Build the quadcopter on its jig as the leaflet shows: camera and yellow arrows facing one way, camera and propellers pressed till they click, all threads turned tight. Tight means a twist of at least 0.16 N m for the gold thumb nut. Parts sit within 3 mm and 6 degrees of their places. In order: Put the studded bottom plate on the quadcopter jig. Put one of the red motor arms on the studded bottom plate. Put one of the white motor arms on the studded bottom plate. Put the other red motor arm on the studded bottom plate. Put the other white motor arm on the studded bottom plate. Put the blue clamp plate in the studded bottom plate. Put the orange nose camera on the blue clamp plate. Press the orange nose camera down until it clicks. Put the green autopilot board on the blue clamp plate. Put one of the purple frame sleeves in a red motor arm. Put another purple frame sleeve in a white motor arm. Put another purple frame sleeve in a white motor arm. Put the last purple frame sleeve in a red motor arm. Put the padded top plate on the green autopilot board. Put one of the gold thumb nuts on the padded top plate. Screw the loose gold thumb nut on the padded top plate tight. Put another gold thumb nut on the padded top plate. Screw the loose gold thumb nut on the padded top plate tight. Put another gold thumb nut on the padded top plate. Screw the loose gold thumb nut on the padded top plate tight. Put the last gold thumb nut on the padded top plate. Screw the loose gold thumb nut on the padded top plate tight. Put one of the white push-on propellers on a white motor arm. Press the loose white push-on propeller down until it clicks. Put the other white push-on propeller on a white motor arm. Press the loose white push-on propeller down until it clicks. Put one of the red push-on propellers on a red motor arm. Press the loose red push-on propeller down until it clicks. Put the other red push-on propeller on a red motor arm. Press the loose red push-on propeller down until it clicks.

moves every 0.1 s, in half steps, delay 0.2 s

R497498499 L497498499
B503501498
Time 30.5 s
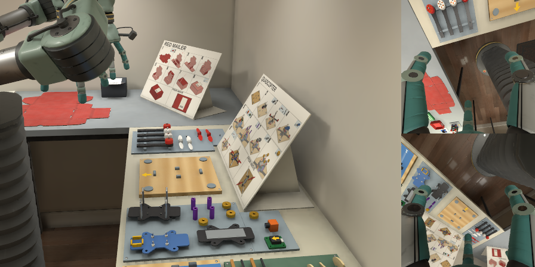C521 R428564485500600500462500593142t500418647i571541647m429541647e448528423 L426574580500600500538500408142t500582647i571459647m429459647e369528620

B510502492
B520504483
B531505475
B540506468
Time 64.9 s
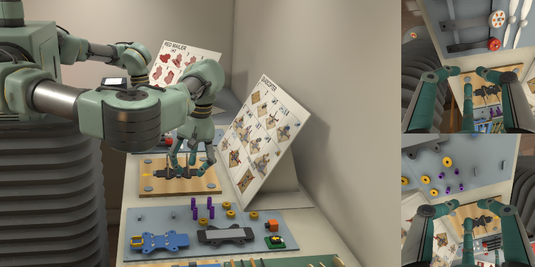C521 R495612478489599510418486556040t500472647i524514647m476514646e470557412 L458621568512599489583496555035t500525647i522487647m478487646e433575639

R501490385488472486500 L529510644503398519500
R500498416490480490500 L539510638505396518500
R500500450493488492500 L547512627506400515500
L551514614507408512500
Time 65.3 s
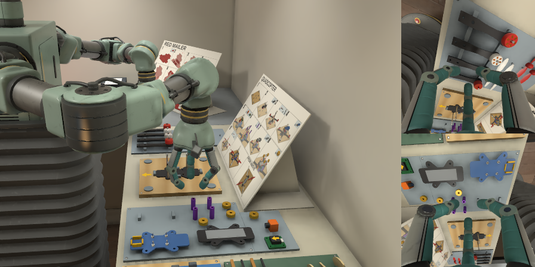C521 R496609456498600503409497542040t500472647i524514647m476514646e459551397 L460623592506600494545503590035t500525647i522487647m478487646e414572650

L544516590508426510500
L533514564506444506500
L520508537504466503500
hold
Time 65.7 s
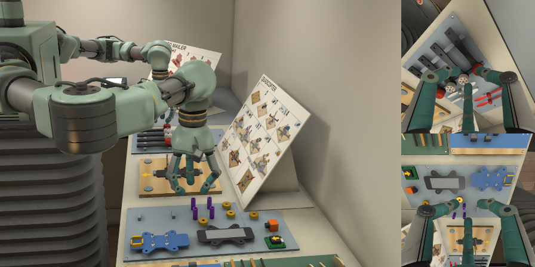C521 R496610452500600500408500539040t500472647i524514647m476514646e456550394 L467625609501600499498501600035t500526647i522487647m478487646e410571652

R497498499
hold
hold
hold
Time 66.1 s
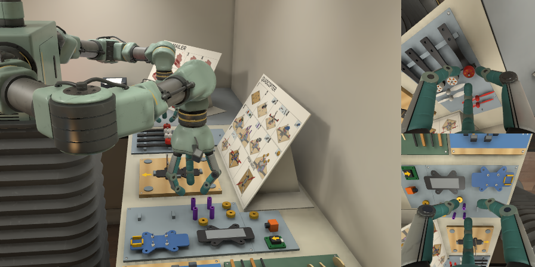C521 R496610452500600500408500539040t500472647i524514647m476514646e456550394 L469626613500600500487500599035t500526647i522487647m478487646e410572651

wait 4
L505504497500502500500
L510512497
L512526498
L508536498
L503536501
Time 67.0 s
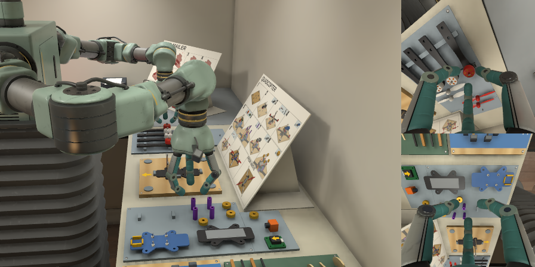C521 R496610452500600500408500539040t500472647i524514647m476514646e456550394 L470628612500600500488500599035t500526647i522487647m478487646e411572651

L498530501
hold
L497508499
hold
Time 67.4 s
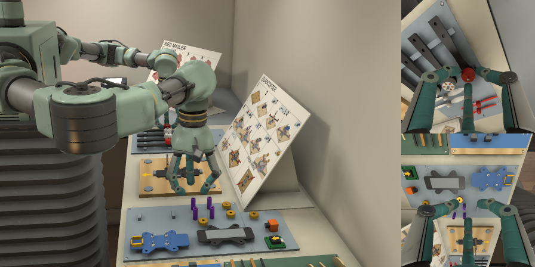C521 R496610452500600500408500539040t500472647i524514647m476514646e456550394 L471633612500600500488500599035t500526647i522487647m478487646e411575650

Lt500496500i496502500m503502500
Lt500488500i489506500m510506500
Lt500488500i490506500m510506500
Lt500497499i496502498m504502498
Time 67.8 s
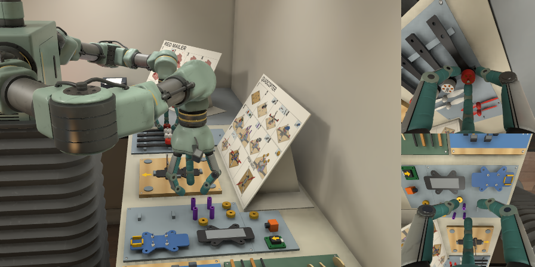C521 R496610452500600500408500539040t500472647i524514647m476514646e456550394 L471634612500600500488500599031t500523647i520488647m479488647e411575650

Lt500491494i487508492m512507492
Lt500483489i478513484m522512485
Lt500480488i475515482m525514483
Lt500486493i482511489m518510490
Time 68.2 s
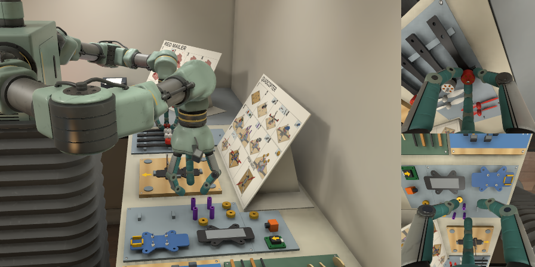C521 R496610452500600500408500539040t500472647i524514647m476514646e456550394 L471634612500600500488500599023t500519646i516490647m483491646e411575650

Lt500487494i484510490m516509491
hold
hold
Rt500497501i502501501m498501501
Rt500484504i513508504m487508504
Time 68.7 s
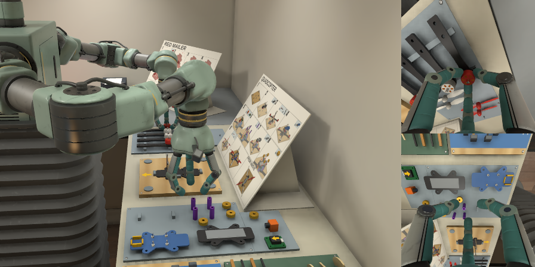C521 R496610452500600500408500539040t500472647i524514647m476514646e456550394 L471634612500600500488500599022t500519646i516491646m483490646e411575650

Rt500465504i530517504m470517504
Rt500456500i540523500m460523500
Rt500462496i535520496m465520496
Ri521512495
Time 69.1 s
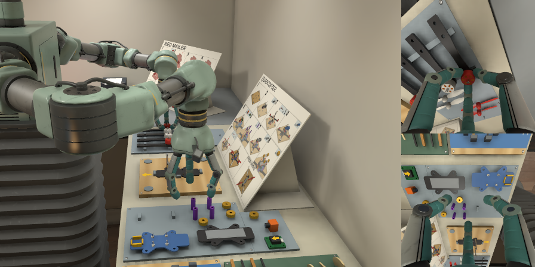C521 R496610452500600500408500539085t500448652i543525651m457525651e456550394 L471634612500600500488500599022t500519646i516491646m483490646e411575650

hold
hold
hold
hold
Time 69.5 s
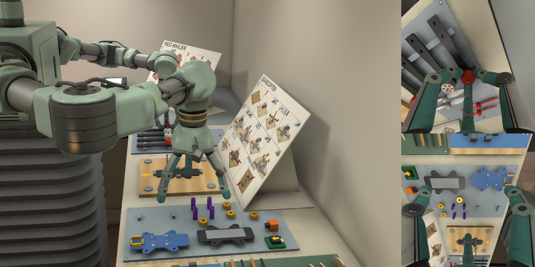C521 R496610452500600500408500539142t500419647i570540647m430541647e456550394 L471634612500600500488500599022t500519646i516491646m483490646e411575650

Rt500511500i493496500m507496500 L499476498
Rt500512500i490494500m511494500 L501454490500502500500
Rt500511499i490494500m510494500 L512430464500508500500
Rt500507499i491495499m509494499 L523420430500516500500
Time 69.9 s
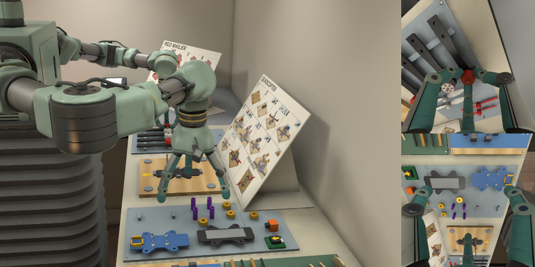C521 R496610452500600500408500539137t500424648i567538647m433539647e456550394 L471633612500600500488500599022t500519646i516491646m483490646e411575650

Rt500506500i491495500m510494500 L536426396500522500500
Rt500505500i490494500m510494500 L545436370500528500500t500486493i482511490m517511490
Rt500505500i490494500m511494500 L551452356501530502500t500484492i480512488m519513488
Rt500507500i490494500m510494500 L555464347501532502500t500482490i477514485m522514486
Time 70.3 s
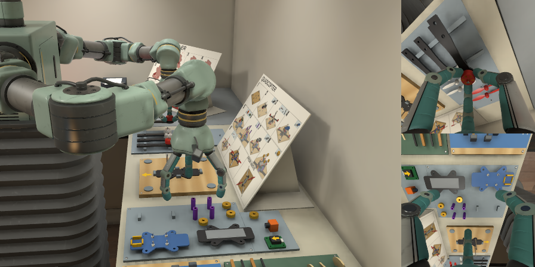C521 R496610452500600500408500539111t500435647i555532647m446531647e456550394 L475622602500600500496500600022t500519646i516491646m483490646e419572648

Rt500508500i490494500m510494500 L556474344500532500500t500481490m523514485
Rt500508500i490494498m511494497 L555480342500534500500t500486493i483510490m517510490
Rt500508500i490494494m510494493 L553486343499534498500t500487494i484510491m516510491
Rt500509500i490494491m510494490 L553490343500534500500e605478374
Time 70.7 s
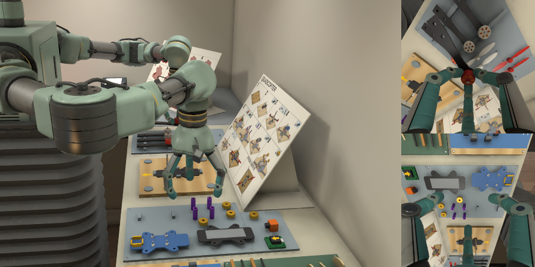C521 R497610452500600500408500539087t500443647i543525647m458524647e456550394 L484617578499600500513500599021t500519646i516491646m483491646e439570635

Rt500509500i489494488m511494489 L556494344499534498500e594476369
Rt500511494i490494491m510494492 L556496344500534500500
Rt500512491i490495495m509495496 L556498344499532498500t500486493i483511490m517511490
Rt500511488i491495498m508495498 L554502345500532500500t500484492i480512488m520512488
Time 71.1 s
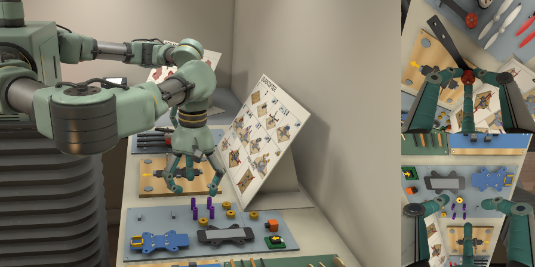C521 R497610452500600500408500539059t500454647i529517636m472516635e456550394 L493615554499600500531500595022t500519646i516491646m483491646e456568616

Rt500512491i489494500m511494500 L554506345499532498500t500482491i478514486m522513486
Rt500510495i491495500m509495500 L553508348499534498500t500481490i477514485m523514485
Rt500508498i496497500m504498500 L550510359499532498500
Rt500505499i497498499m503498499 L545512373499528498500
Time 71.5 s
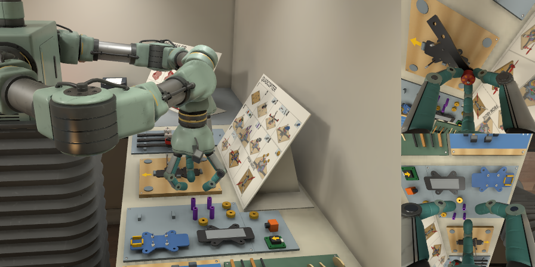C521 R497610452500600500408500539032t500469634i518510633m482510633e456550394 L502616529499600501547500588022t500519646i516491646m483491646e467565593

Rt500504500 L532514405499520498500
Rt500506500i498499500 L522516436499514498500
Rt500507500m501500500 L511512466
Rt500506499 Lt500486493i483511490m516510490
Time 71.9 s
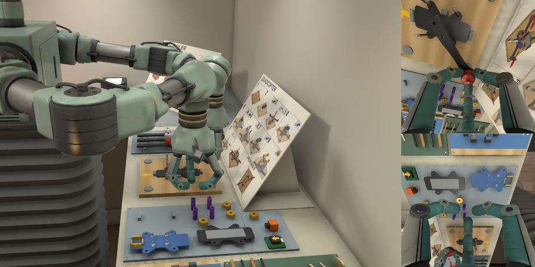C521 R497610451500600501408500539021t500476633i514508632m486508632e456550394 L509619510499600501559500580021t500519646i516491646m483491645e471563570

Rt500503500 Lt500487494i484510491m516510491
Rt500502499i497498498m503498499
Rt500502500i500500499m500499500
Rt500502499i498499499m502498499
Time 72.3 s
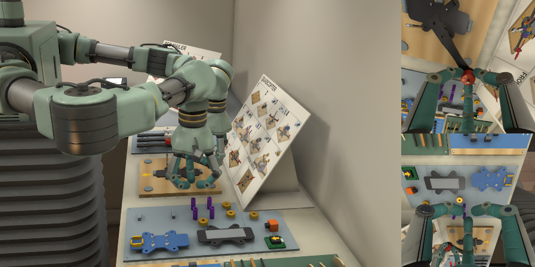C521 R497610452500600500408500539015t500483633i513507633m487508632e456550394 L510620507499600501561500579022t500519646i516491646m483491646e471564565

Rt500501501i501501501m499501501
Ri501501501
R497496504 L496496505
hold
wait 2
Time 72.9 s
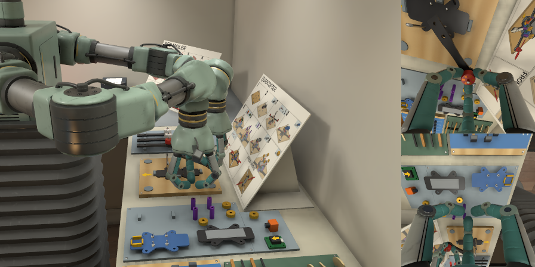C521 R497610452500600501408500539013t500484633i512507632m488507633e456550394 L510620506499600501561500579022t500519646i516491646m483491646e471564565

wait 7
L494498501
hold
hold
L494500501499498498500
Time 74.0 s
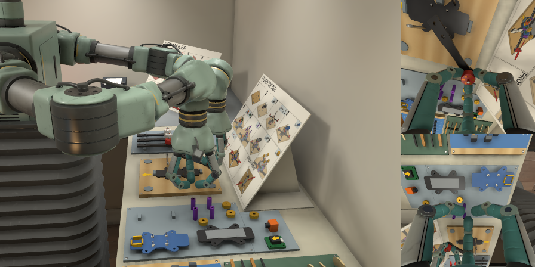C521 R497610452500600501408500539014t500484633i513507632m488507633e456550394 L510620507499600501561500579022t500519646i516491646m483491646e471564565

L496502500
L496506500
L496508502500500500500
L496510502
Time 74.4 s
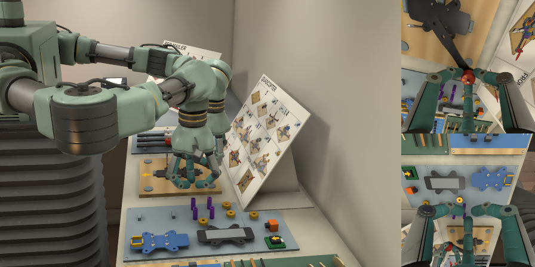C521 R497610452500600501408500539014t500484633i513507632m488507633e456550394 L509621507500600500561500580022t500519646i516491646m483491646e471564566

L496510502
L496508502
hold
hold
